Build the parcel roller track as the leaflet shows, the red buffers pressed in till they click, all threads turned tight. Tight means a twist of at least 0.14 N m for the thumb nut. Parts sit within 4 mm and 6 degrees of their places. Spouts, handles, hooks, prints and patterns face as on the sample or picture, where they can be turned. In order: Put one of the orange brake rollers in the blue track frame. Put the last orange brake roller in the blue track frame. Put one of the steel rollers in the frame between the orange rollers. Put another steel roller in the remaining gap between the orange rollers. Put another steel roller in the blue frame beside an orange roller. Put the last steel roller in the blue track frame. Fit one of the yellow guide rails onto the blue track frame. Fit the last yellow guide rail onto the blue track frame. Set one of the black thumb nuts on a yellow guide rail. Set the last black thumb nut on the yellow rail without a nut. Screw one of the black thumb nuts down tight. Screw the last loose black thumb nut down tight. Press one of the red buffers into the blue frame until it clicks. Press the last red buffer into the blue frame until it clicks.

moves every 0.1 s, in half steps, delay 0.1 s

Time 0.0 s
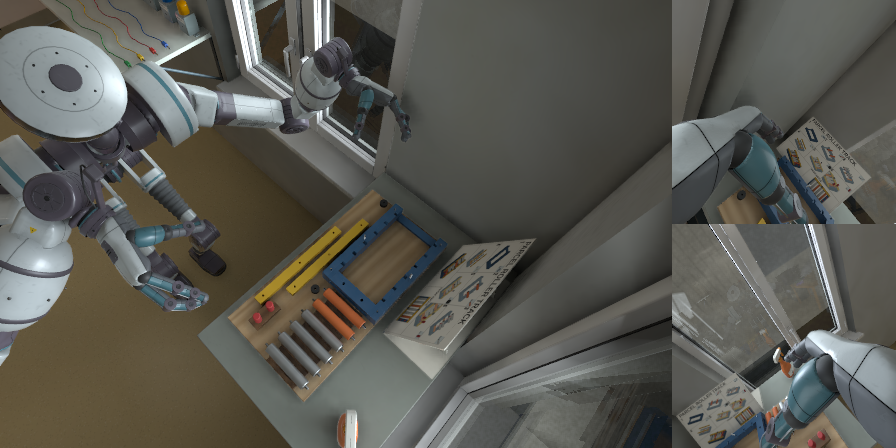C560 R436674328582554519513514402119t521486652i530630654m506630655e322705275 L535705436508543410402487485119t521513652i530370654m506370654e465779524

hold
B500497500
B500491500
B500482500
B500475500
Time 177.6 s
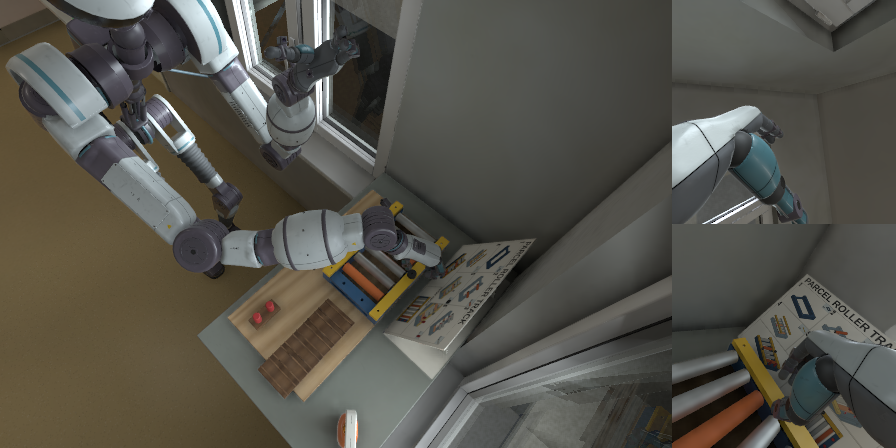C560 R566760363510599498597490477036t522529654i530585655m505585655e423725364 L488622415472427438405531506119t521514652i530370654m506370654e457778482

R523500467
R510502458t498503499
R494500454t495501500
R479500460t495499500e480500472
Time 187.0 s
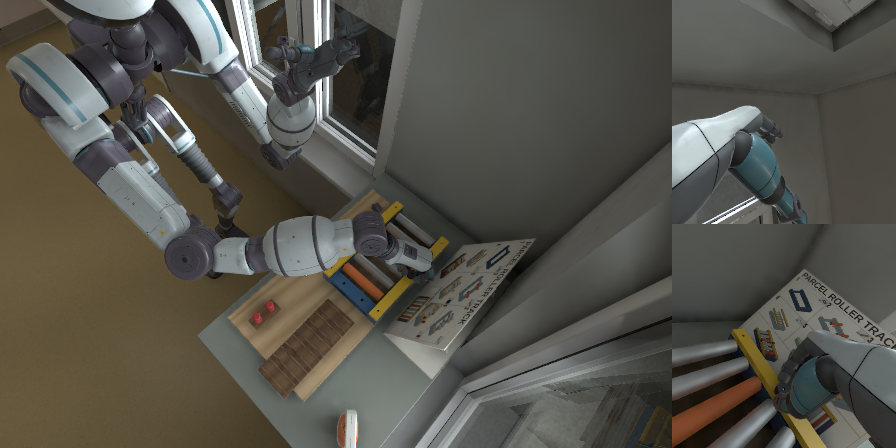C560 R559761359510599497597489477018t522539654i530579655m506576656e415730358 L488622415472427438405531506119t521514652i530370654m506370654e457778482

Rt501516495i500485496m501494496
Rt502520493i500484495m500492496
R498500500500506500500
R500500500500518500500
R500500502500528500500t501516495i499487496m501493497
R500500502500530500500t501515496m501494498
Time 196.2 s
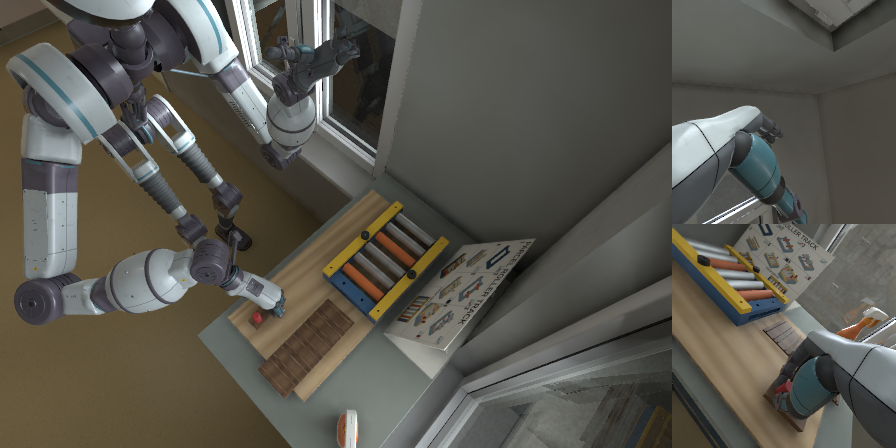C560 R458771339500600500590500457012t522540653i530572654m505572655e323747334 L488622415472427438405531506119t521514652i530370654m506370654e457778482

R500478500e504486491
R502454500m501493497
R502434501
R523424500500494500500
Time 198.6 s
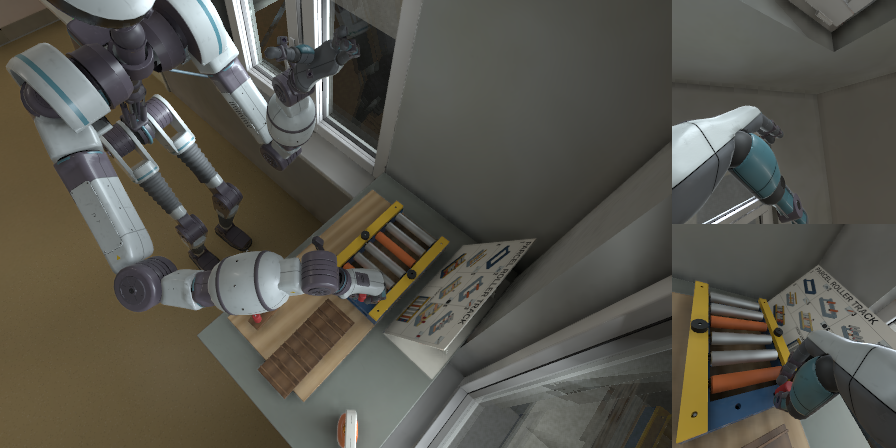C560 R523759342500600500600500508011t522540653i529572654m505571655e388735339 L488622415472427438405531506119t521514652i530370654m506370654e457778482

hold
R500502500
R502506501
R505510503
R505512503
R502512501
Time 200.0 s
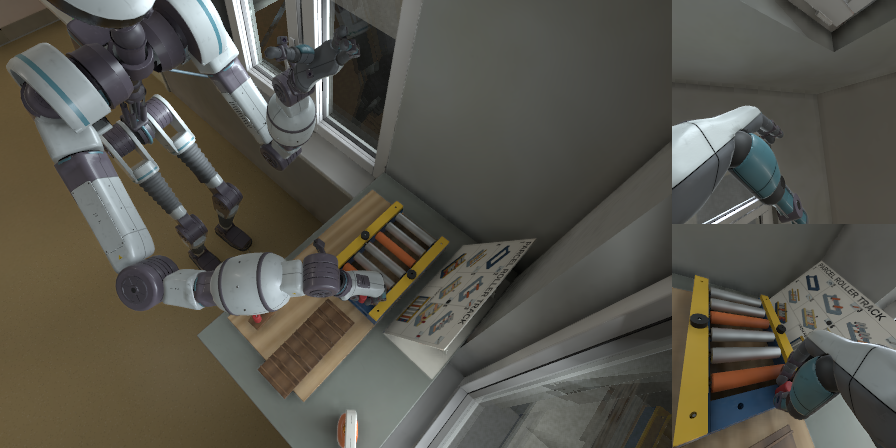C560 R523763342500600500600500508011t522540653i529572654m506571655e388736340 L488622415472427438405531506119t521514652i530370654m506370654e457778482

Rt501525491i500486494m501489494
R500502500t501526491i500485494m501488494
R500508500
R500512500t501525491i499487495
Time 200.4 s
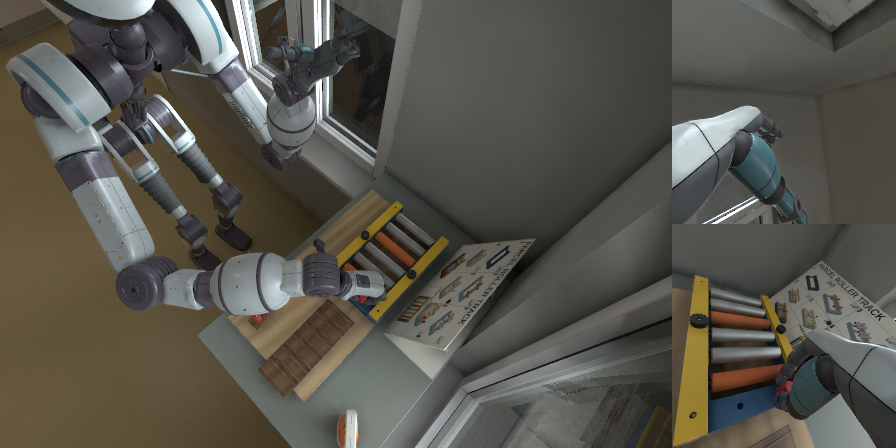C560 R523764342500600500600500508010t522541653i531571654m506571654e388736341 L488622415472427438405531506119t521514652i530370654m506370654e457778482

R500514500t501527490i498486495
R500520500t502530488i498484493m500487493
R500524498t502534486i499481492m500485492
R500528498t503535485i500480491
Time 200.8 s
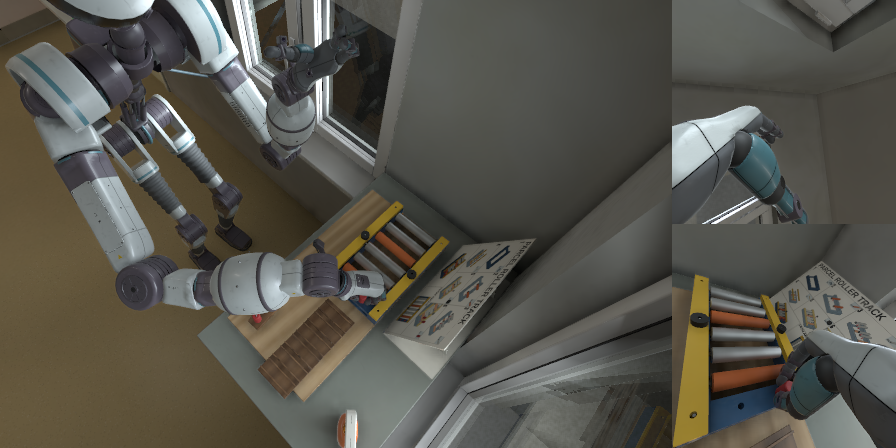C560 R523764343501600500600499508009t522541653i529571654m505570654e387737341 L487622416472427438405531506119t521514652i530370654m506370654e457778482

R499530496t504535485i499479491m502488495
R501534496i498480491
R501538498
R501544496
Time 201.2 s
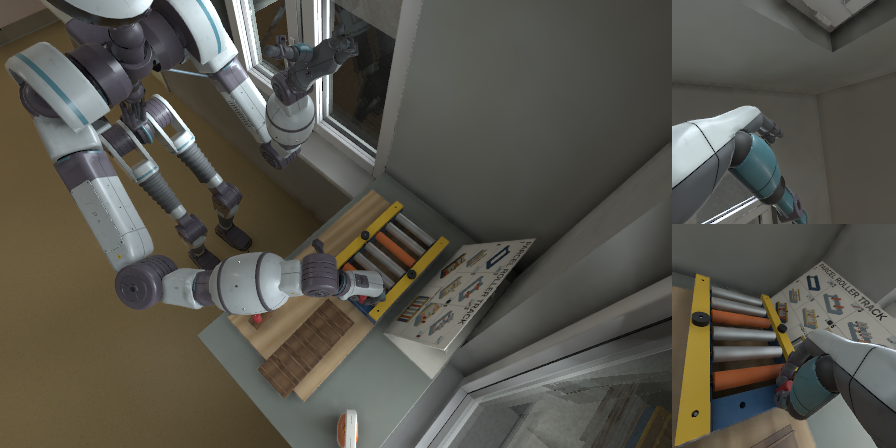C560 R523764343501600499600499508008t522542652i530570654m505570654e387737341 L487621416472427438405531506119t521514652i530370654m506370654e457778482

R501548496
R501554496
R503506497500500502500
hold
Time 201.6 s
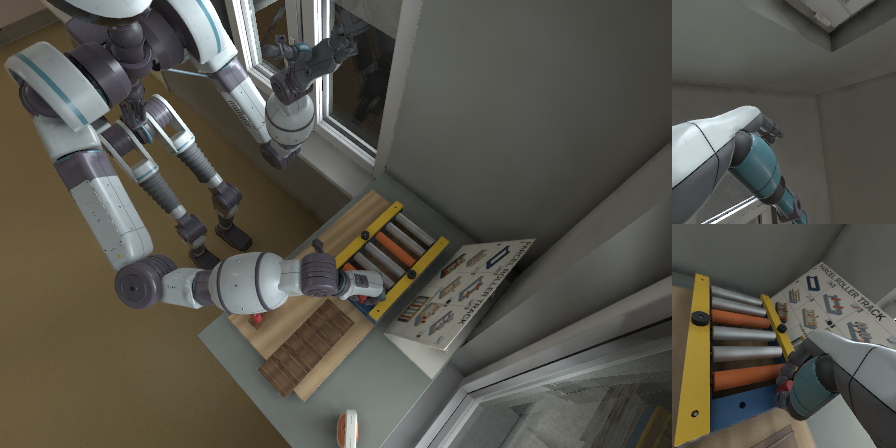C560 R523765343502600499600498508008t522542652i530569653m505571654e387737341 L486621416472427438405531506119t521514652i530370654m506370654e457778482

hold
R501508498 L500500500
hold
hold
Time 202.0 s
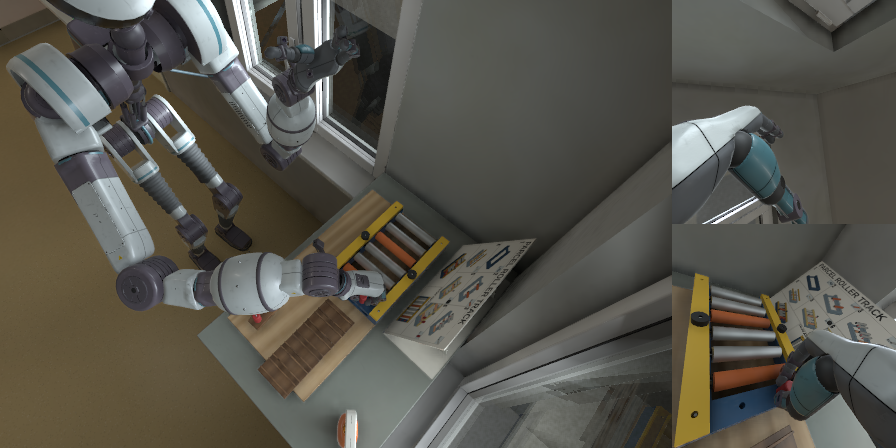C560 R523764342501600499600499508008t522542652i530569654m505571654e387737341 L487622415472427438405531506119t521514652i530370654m506370654e457778482

R500502498502500501500
R500496498
hold
hold
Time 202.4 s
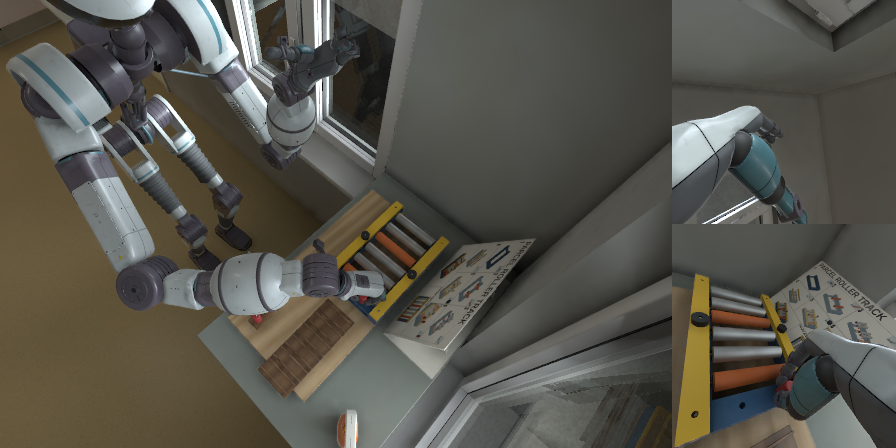C560 R523764342500600500600500508008t522542652i530570654m505571654e387737341 L488622415472427438405531506119t521514652i530370654m506370654e457778482

hold
R500494498t502518494i499489496m501493497
Rt500499500i500499500m500499500
Ri500501500m500501500
R500490500
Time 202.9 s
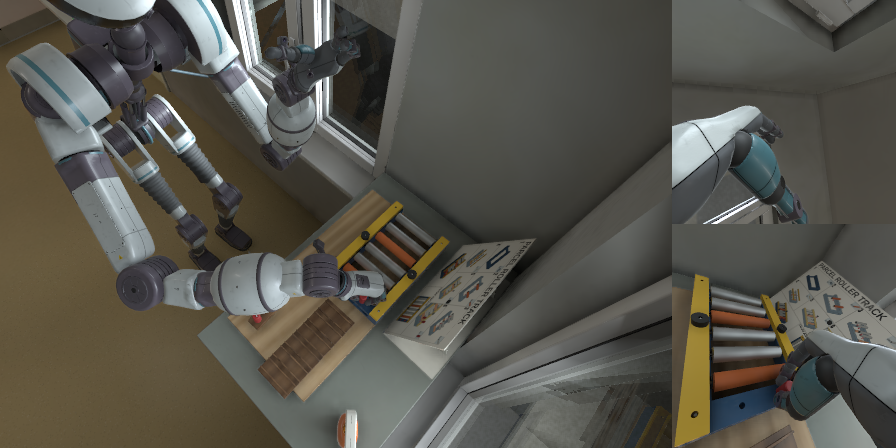C560 R523764342500600500600500508012t522540653i531571654m505572655e387737341 L488622415472427438405531506119t521514652i530370654m506370654e457778482

R500482500t500500499i500500499m500501499
R498470499i500500499
R487452497500502500500t500496499i500504499m500504499
R470442495500506502500t499492501i499510500m501511500
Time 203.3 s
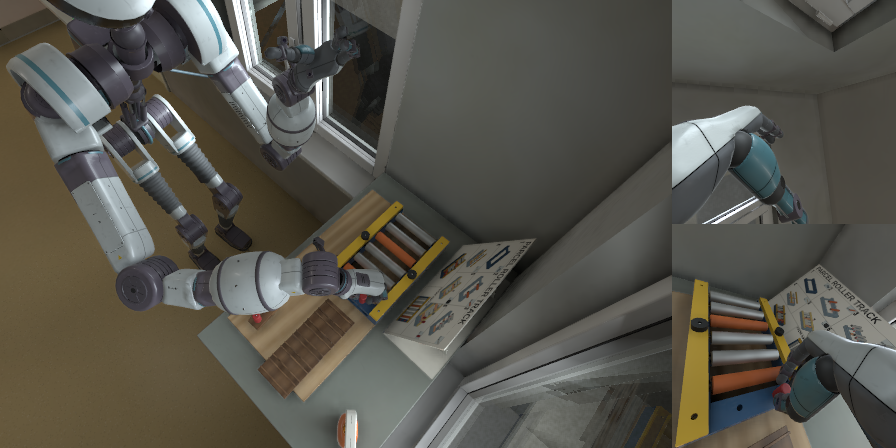C560 R523758342501600500600499507016t522539652i531574654m505574654e387735340 L488622415472427438405531506119t521514652i530370654m506370654e457778482

R433456490500512502500t499489501i499514500m501515500
R401482486500520502500t499493501i499510501m501509500
R382500483500524500500t500497500i500504500m500503500
R380500483500524500500
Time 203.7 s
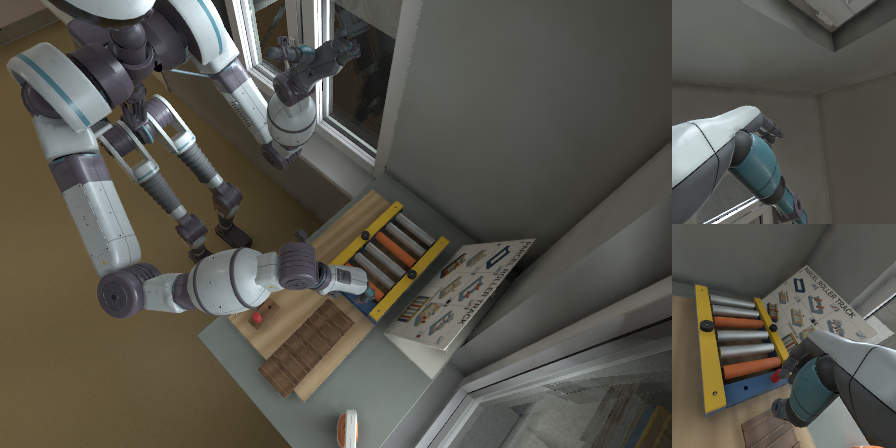C560 R509752340500600499600500497037t521529653i530587654m506587654e378736335 L488622415472427438405531506119t521514652i530370654m506370654e457778482

R378504484502524501500i500499500e386512474
R380502483502524501500t500500501
R380502483500524502500
R380502483500524502500
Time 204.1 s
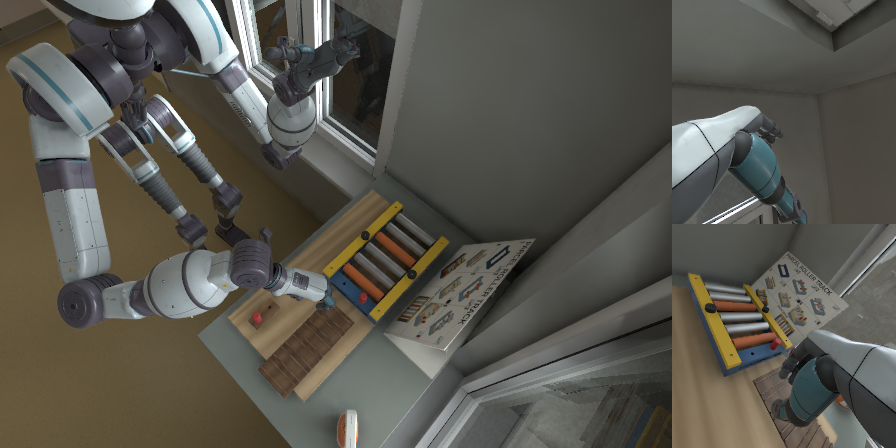C560 R481752336501600499598499478037t521529653i530586654m506586654e349740330 L488622415472427438405531506119t521514652i530370654m506370654e457778482

R380502483500524502500
R382504483503524503500
R393510484503522503500
R410520488500518502500
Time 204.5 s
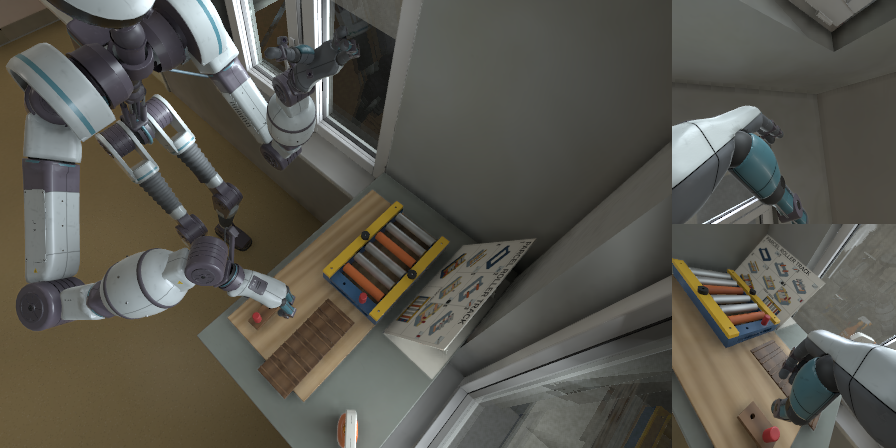C560 R458753333501600500593499462037t521529654i530586654m506586654e326738328 L488622415472427438405531506119t521514652i530370654m506370654e457778482

R442530492500512502500
R470534495
R491530498
R498522500
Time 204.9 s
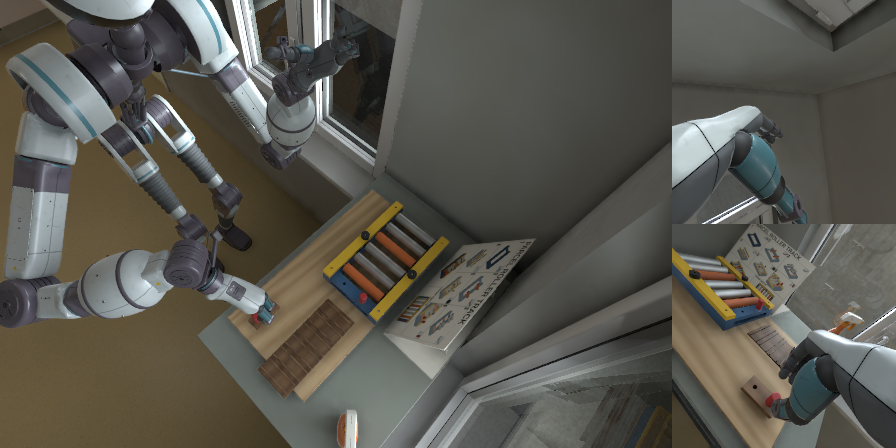C560 R450758332500600500590500457037t521529654i530586654m506586654e317738330 L488622415472427438405531506119t521514652i530370654m506370654e457778482

R500512500
R500504500
hold
hold
hold
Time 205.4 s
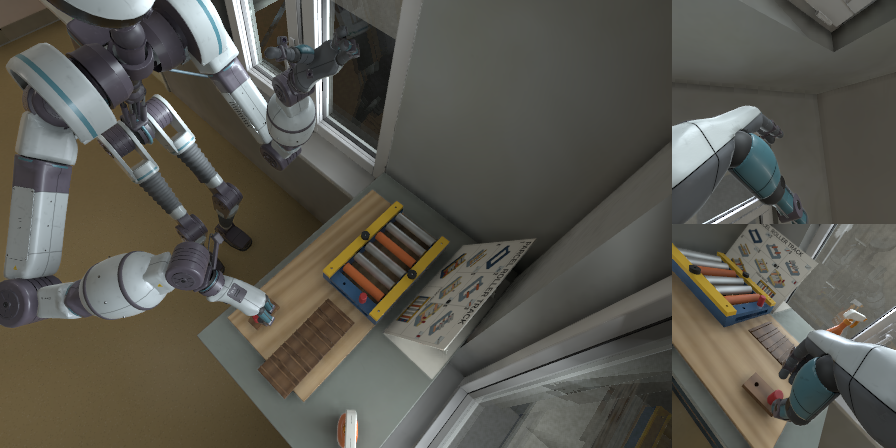C560 R450760331500600500590500457037t521529654i530586654m506586654e316739330 L488622415472427438405531506119t521514652i530370654m506370654e457778482

R500514498
R499528496
R497542495
R497542497
R498540499
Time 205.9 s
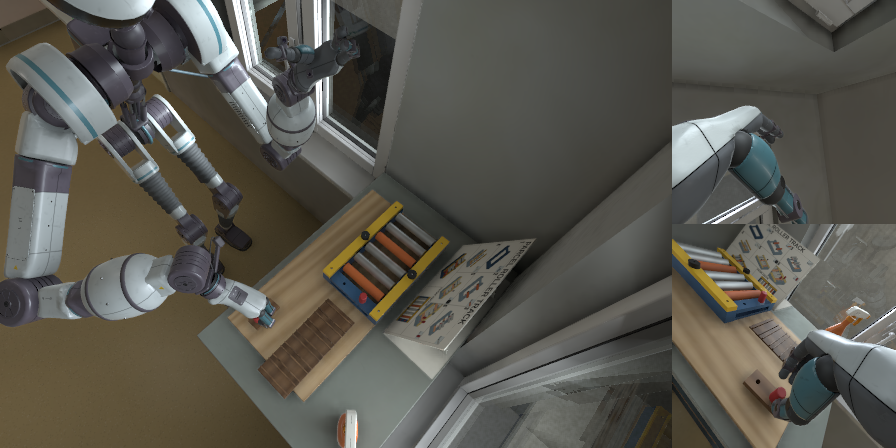C560 R450764331500600500591500458037t521529654i530586654m506586654e315740331 L488622415472427438405531506119t521514652i530370654m506370654e457778482

R500532500
R500520500
hold
hold
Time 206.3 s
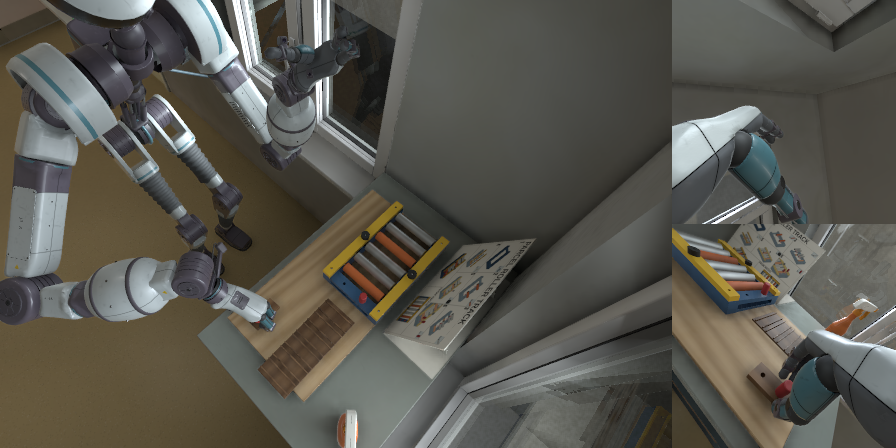C560 R449771331500600500591500457037t521529654i530586654m506586654e313742333 L488622415472427438405531506119t521514652i530370654m506370654e457778482

hold
Rt500505499i500498500m500497500
Rt500506499i500496500m500496500
Rm500496500
Rt500503500i500496500m500496500
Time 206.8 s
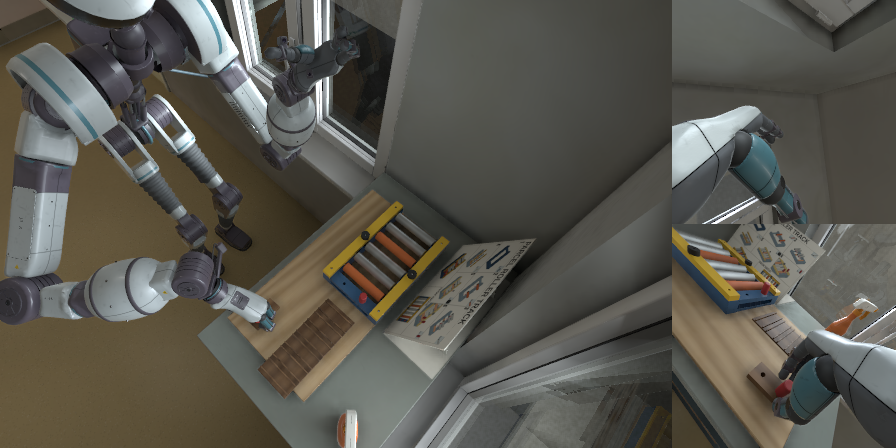C560 R449771331500600500590500457029t521534653i530583654m506583654e313742333 L488622415472427438405531506119t521514652i530370654m506370654e457778482

Rt500502500i500496500m500496500
Rt500502500i500496500m500496500
Rt500503500i500496500m500496500
Ri500496500m500496500
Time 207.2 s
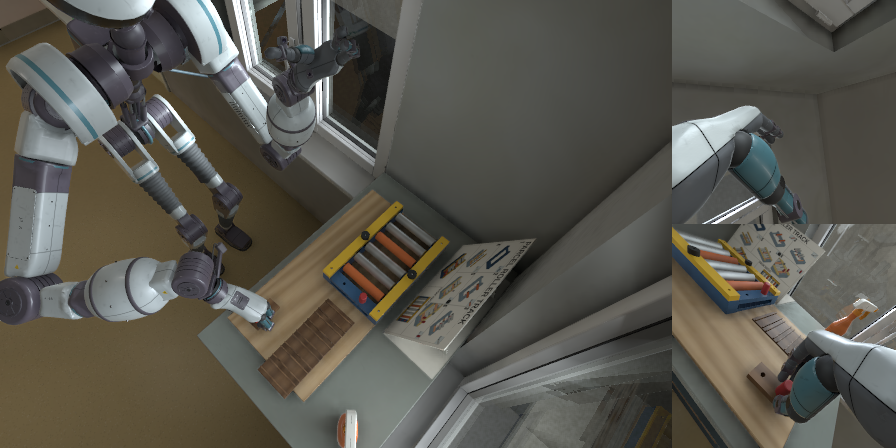C560 R450771331500600500590500457022t521536653i530578654m506579654e313742333 L488622415472427438405531506119t521514652i530370654m506370654e457778482

Rt500503500i500496500m500496500
Rt500503500i500496500m500496500
Rt500503500i500496500m500496500
Rt500499500i500498500m500499500
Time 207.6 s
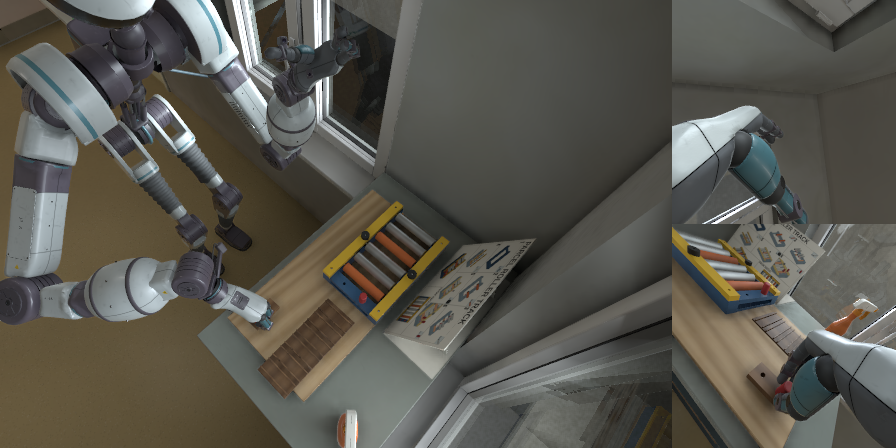C560 R450771331500600500590500457015t522539653i530574655m506574654e313742333 L488622415472427438405531506119t521514652i530370654m506370654e457778482

Rt500506498i500497498m500499499
Rt501514496i500493497m500497498
Rt502520494i500489496m500495497
Rt502518495m500494498
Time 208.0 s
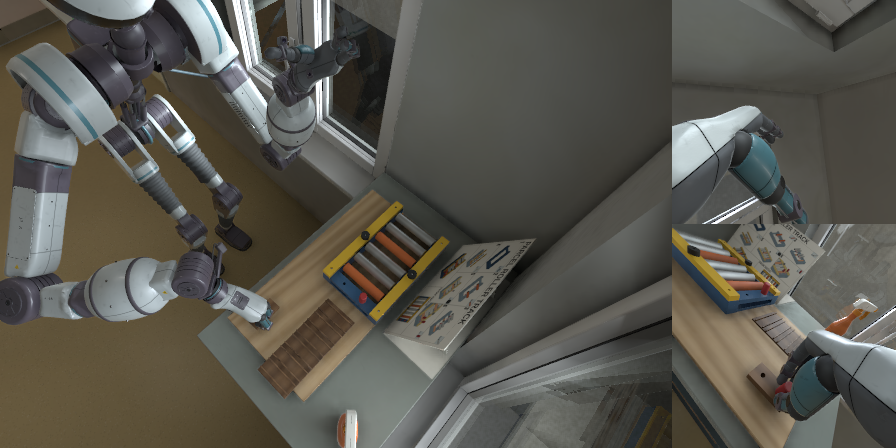C560 R450771331500600500590500457012t522541652i530573654m506574654e313742333 L488622415472427438405531506119t521514652i530370654m506370654e457778482

R500492500
R500478500i499489496m501493498
R502454500
R502432501500498500500e515474480
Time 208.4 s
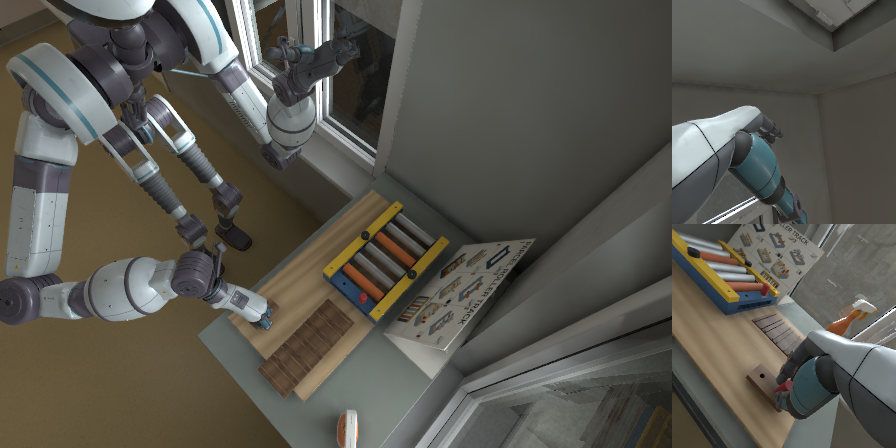C560 R450769331500600500591500457010t522542652i530573654m505573654e314742333 L488622415472427438405531506119t521514652i530370654m506370654e457778482

R520424507500496500500e538476478
R550430518500492500500
R583454532500488500500
R601478538500484500500
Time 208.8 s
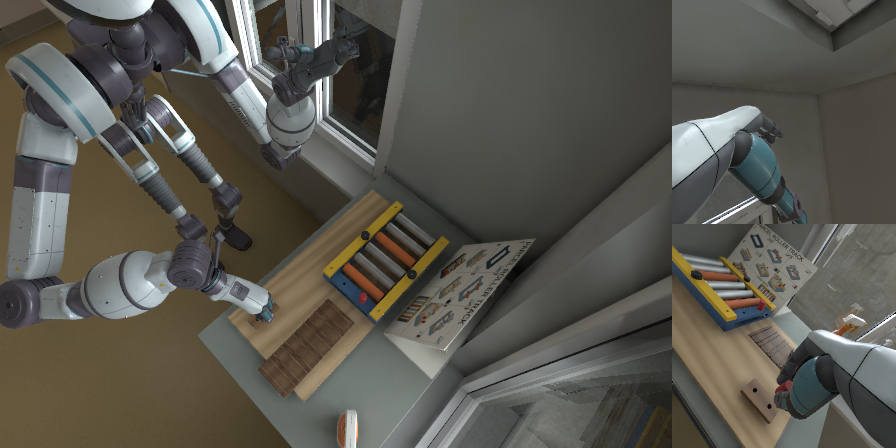C560 R456754333501600500592500461011t522542653i530573654m506573654e327739329 L487622415472427438405531506119t521514652i530370654m506370654e457778482

R608498542498482500500
R608500540498482500500
R606500543500482500500
R606500541500482498500
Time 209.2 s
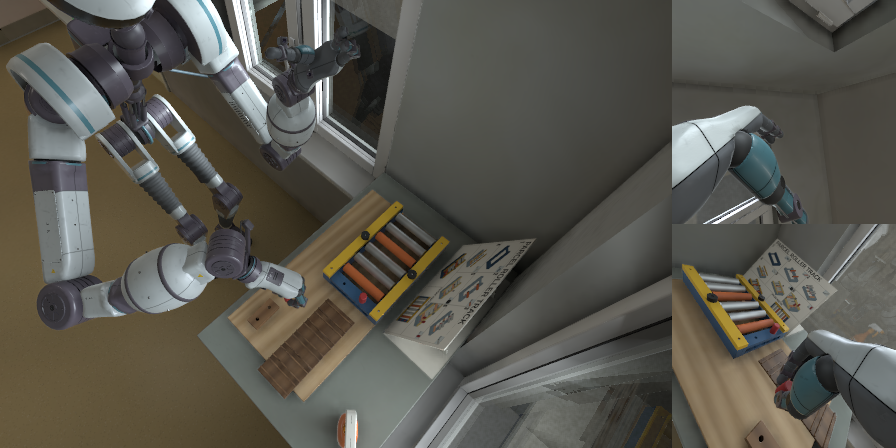C560 R475753340499600500596500471011t522542653i530573654m506573654e345741330 L488622415472427438405531506119t521514652i530370654m506370654e457778482

R608502540500482498500
R608500540500484498500
R601502538500484498500e590488522
R587508533500486498500
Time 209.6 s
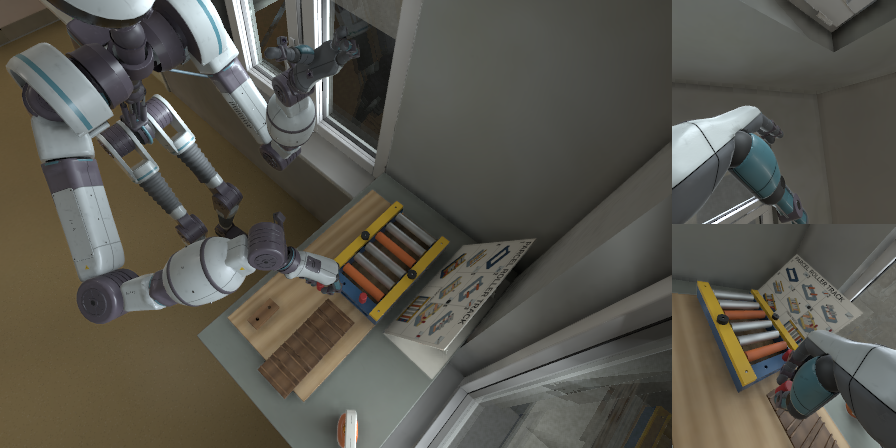C560 R496753349499600500599501483011t522542653i530573654m506573654e366741335 L488622415472427438405531506119t521514652i530370654m506370654e457778482

R562516523500490498500
R535526514500494498500
R513526503
R502522500
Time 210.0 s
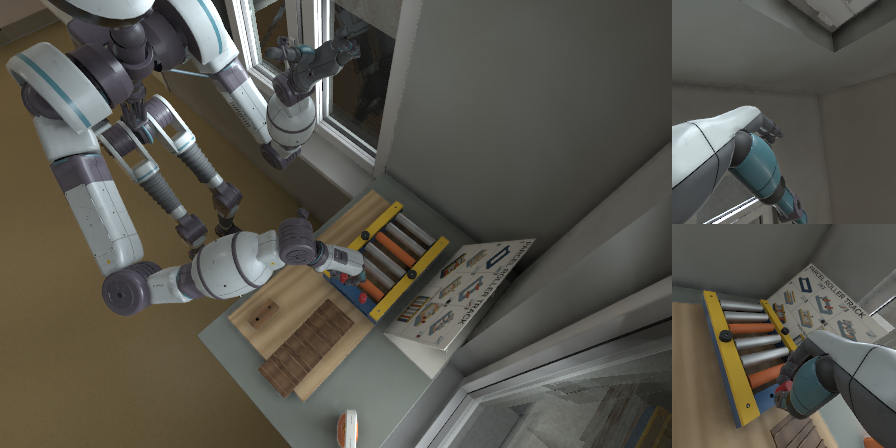C560 R510756354499600499600501491011t522542653i530573654m506573654e378740339 L488622415472427438405531506119t521514652i530370654m506370654e457778482

R500514500
hold
hold
hold
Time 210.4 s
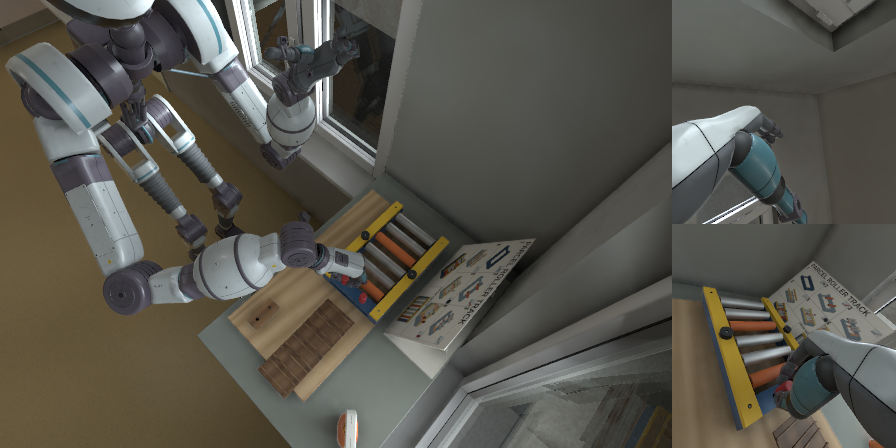C560 R511759354500600499600500491011t522542653i530573654m506573654e378742339 L488622415472427438405531506119t521514652i530370654m506370654e457778482

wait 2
R498504500
R499508502
R499512502
R499512502
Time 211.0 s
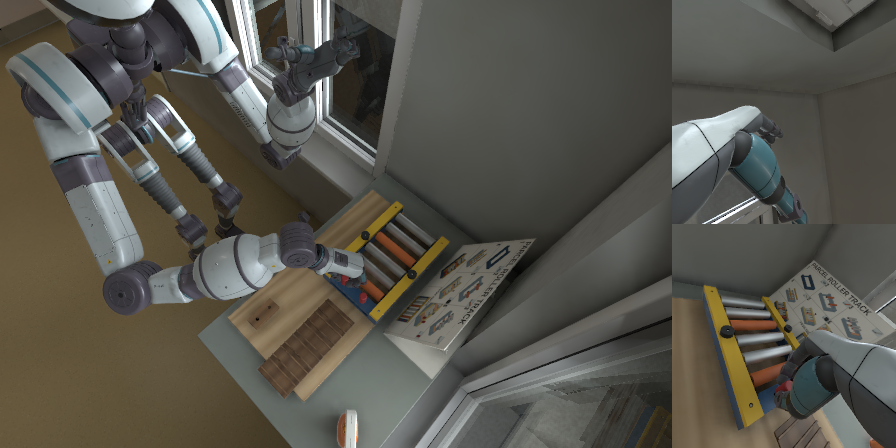C560 R510760354500600499600500491011t522542653i530573654m506573654e377742340 L488622415472427438405531506119t521514652i530370654m506370654e457778482

R498512500
R500512500
R500512500
R500510500
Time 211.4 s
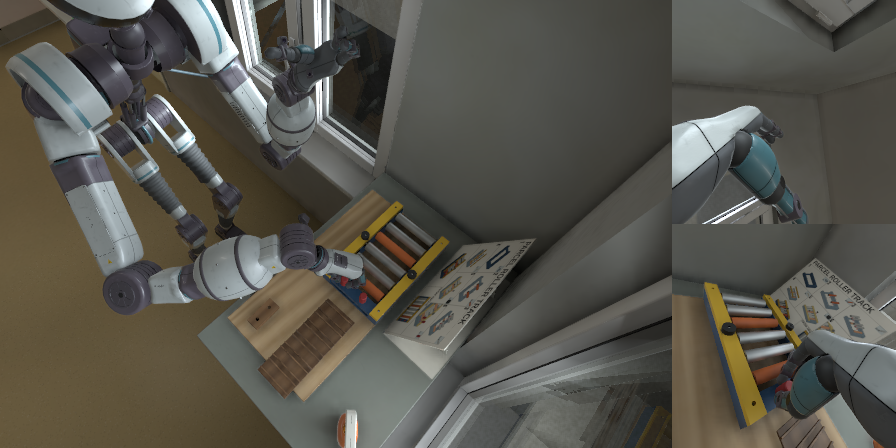C560 R510763355500600499600500491011t522542653i530573654m506573654e377743340 L488622415472427438405531506119t521514652i530370654m506370654e457778482

hold
R500502500
Rt501516495m500493496
hold
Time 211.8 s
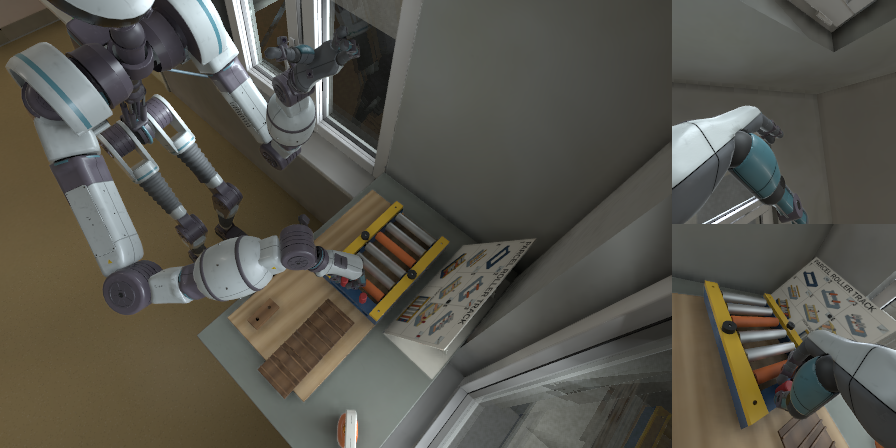C560 R510763354500600499600500491010t522542653i530573654m506573654e376744340 L488622415472427438405531506119t521514652i530370654m506370654e457778482

Rt501518494i500488496m501492496
Rt503529489i499481493m501489495
Rt503532486i499479491m501488494
R500504500t503533486i499478491m501487494
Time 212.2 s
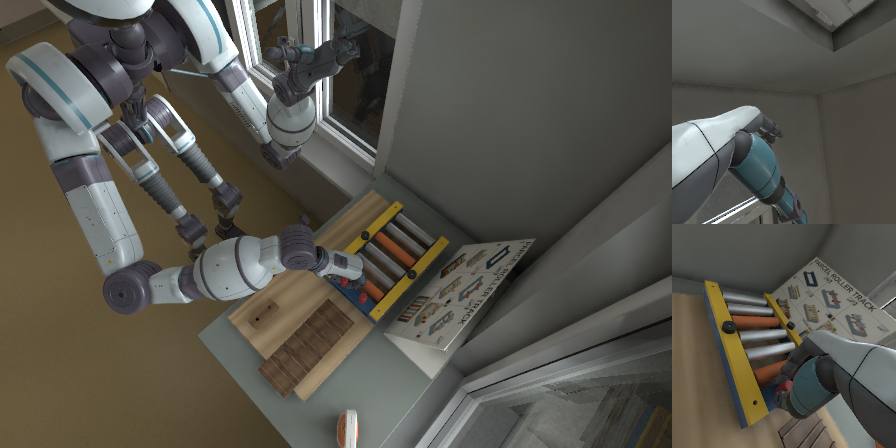C560 R510763355500600499600500491009t522543652i529572654m506573654e376744340 L488622415472427438405531506119t521514652i530370654m506370654e457778482

R500508500
R500514500
R500518498
R500522498
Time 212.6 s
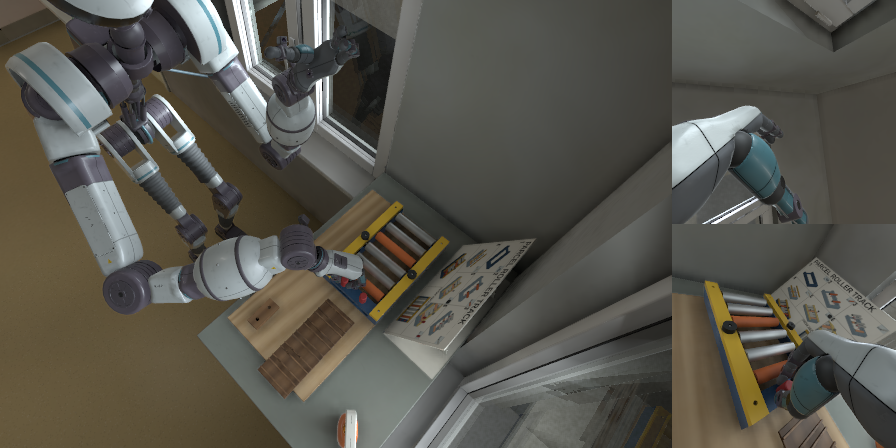C560 R510764355501600499600499491009t522543652i529572654m506573654e376744341 L487622415472427438405531506119t521514652i530370654m506370654e457778482

R500528498
R500532498
R500534498t504533486m501488496
R500540498
